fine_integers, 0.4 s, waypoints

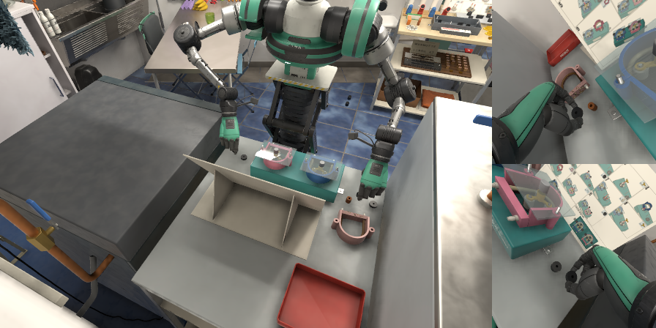R 412 -127 48, -1 0 -100, 88 47 -1, 10, tips 15 29 124, 15 64 126, 7 43 69, -10 41 62, -21 40 56. L 443 378 52, 1 1 -100, -100 1 -1, 11, tips 15 -28 124, 16 -64 126, 7 -44 69, -10 -40 61, -21 -39 56. Base. Camera 1126 275 834, -61 -30 -73, -42 91 -2
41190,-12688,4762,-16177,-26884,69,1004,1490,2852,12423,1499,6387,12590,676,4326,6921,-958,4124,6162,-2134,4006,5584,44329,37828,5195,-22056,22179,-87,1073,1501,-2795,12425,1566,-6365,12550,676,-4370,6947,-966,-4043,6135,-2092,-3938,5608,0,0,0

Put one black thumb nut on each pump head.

41567,-6792,11137,-16001,-26989,49,0,1518,3348,12307,1593,5813,12408,666,4317,6893,-963,4142,6151,-2111,4008,5572,43724,32497,12528,-20725,23503,3,0,1534,-3252,12339,1625,-5922,12451,669,-4364,6924,-975,-4057,6092,-2093,-4012,5573,8,6,0
